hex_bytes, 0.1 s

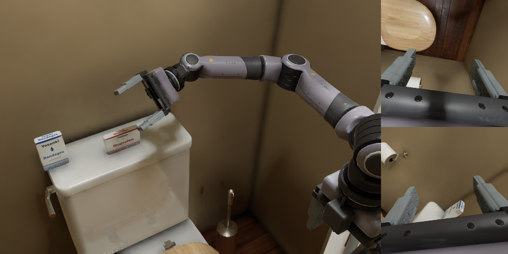R -144 630 796, -69 13 -71, -50 -79 35, 94. L 227 544 354, 0 100 0, 49 0 -87, 94. Camera 835, 0 65 76, 100 0 0

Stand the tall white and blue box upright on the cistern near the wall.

7487FF8B774A7BA958000800800800800800800000
